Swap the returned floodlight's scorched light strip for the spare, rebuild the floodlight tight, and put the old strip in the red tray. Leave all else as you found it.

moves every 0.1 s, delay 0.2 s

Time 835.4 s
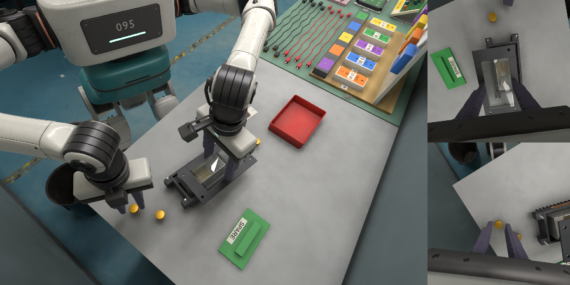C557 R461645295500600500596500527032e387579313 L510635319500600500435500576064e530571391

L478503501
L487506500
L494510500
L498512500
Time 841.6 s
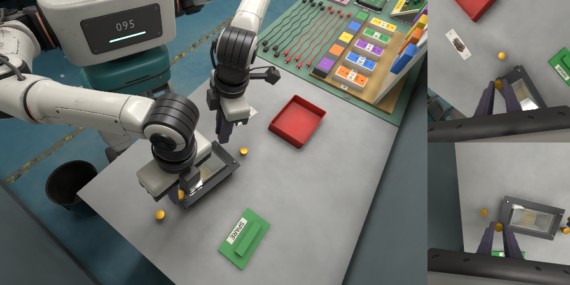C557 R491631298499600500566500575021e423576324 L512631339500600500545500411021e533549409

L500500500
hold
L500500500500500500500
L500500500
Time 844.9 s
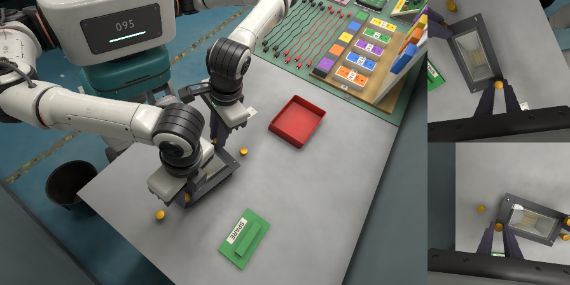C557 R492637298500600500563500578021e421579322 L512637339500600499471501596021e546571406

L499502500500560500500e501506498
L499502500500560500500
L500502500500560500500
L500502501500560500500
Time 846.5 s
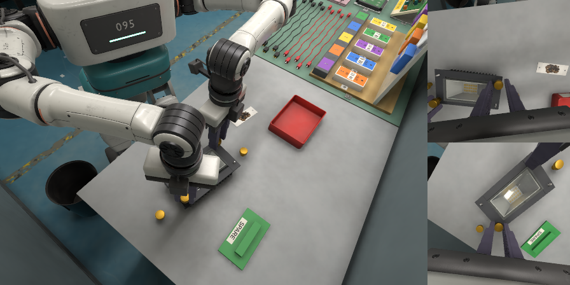C557 R492637298500600500594500465021e421577323 L512638339500600500537500593030e546574405

R500502500500559500500 L499500500500441501500
R500502500500559501500 L500500500500441501500
R500502500500560501500 L500500500500441500500e496489502
R500502500500560500500 L500501499500441500500
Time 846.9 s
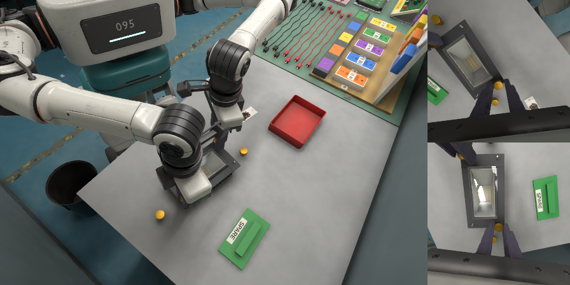C557 R492637298500600500531500405021e422575323 L512637339500600500451500587030e546570406

R500502500499559500500e499493502 L500500499500441500500
R500502500500559500500 L501500500500441500500
R500502500500559500500 L500500500500442500500
R500502500500559501500 L500500500500442500500e494488502
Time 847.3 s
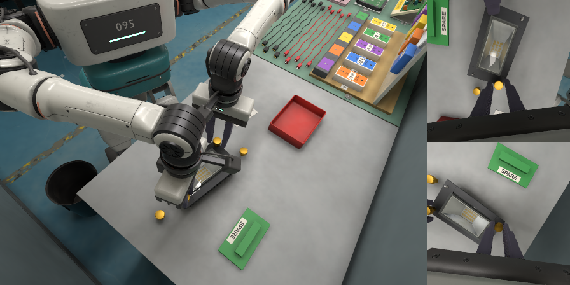C557 R492637298500600500445500417021e421573324 L512638339500600500401500515030e544566407

R500502500500559500500 L500500500500441500500
R500502500499560500500 L500500500500441500500
R500502500500560501500 L500500500500442500500
R500502500500559501500e503494504 L500500500500441500500e491486502
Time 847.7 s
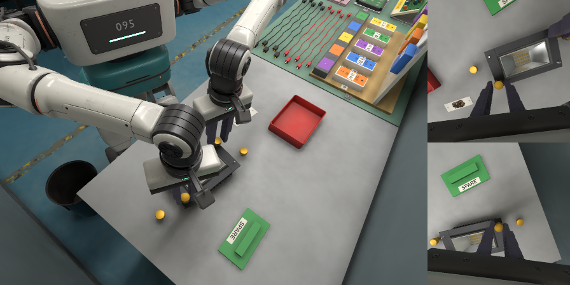C557 R492637298500600500400500502021e421571325 L512638339500600500434500425030e541561407

R500502500500559500500 L500500500500441500500
R500502500500559500500 L500500500500442500500
R500502500500559501500 L500501500500441500500
R500503500500555501510 L500500499500445500470
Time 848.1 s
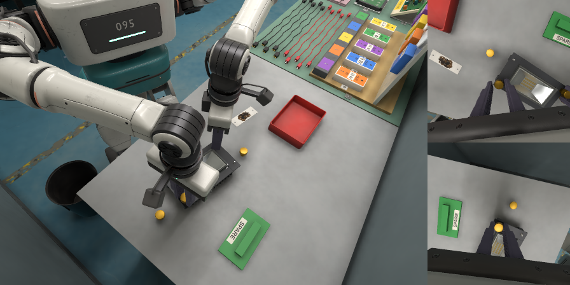C557 R492637298500600500431500572021e422569326 L511638339500600500506500400030e537555408

R500503500500537500509 L500500499500463500500
R500503500500518500500 L501500499500482500500
hold
R500499500500501500500 L500500500500499500500
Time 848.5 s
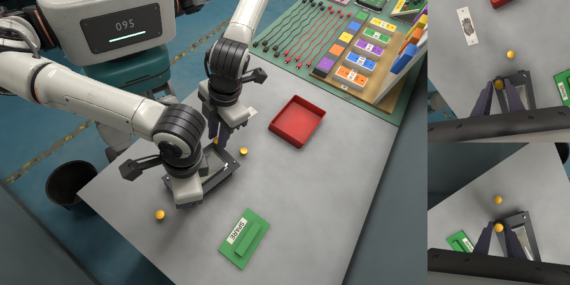C557 R492638298500600500482500598031e422568327 L512638339500600500560500420022e534552408

R500499500
hold
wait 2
R500500500500475500500 L500500500500525500500
R500500500500450500500 L500500500500550500500
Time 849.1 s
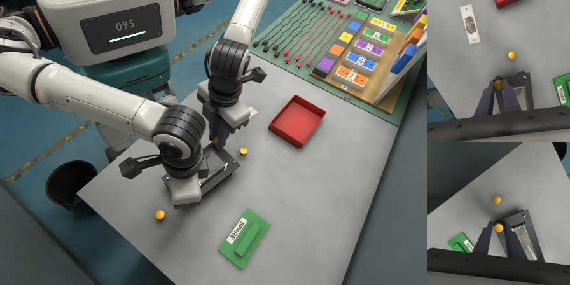C557 R492638298500600500482500598030e423568327 L512638339500600500561500420021e534552408

R500500500500442500500 L500500500500558500500e509511499
R500500500500442500500 L500500500500558500500
R500500500500441500500e500503499 L500500500500559500500
R500500500500441500500 L500500500500559500500
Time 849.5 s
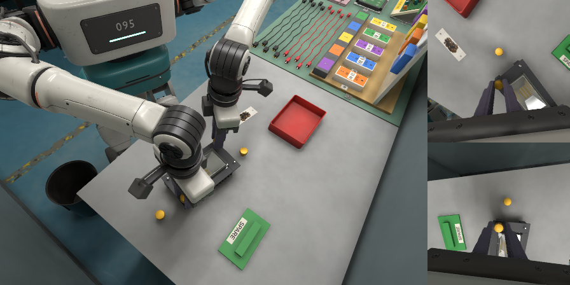C557 R492638298500600500423500564030e422570325 L512638339500600500495500400021e538557408

R500500500500442500500 L500500500500559500500
R500501500500442500500 L500500500500559500500
R500500500500441500500 L500500500500558500500e505509498
R500500500500441500500 L500500500500558500500
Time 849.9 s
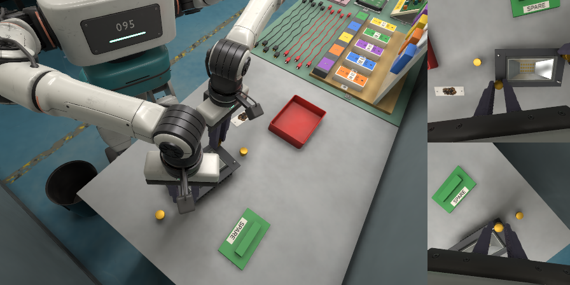C557 R492638298500600500402500480030e422572325 L512638339500600500418500442021e542563407

R500500500500441500500 L500500500500559500500
R500500500500441500500 L500500500500559500500
R500500500500441500500 L500500500500559500500
R500500500500441500500 L500500500500559500500e502507498
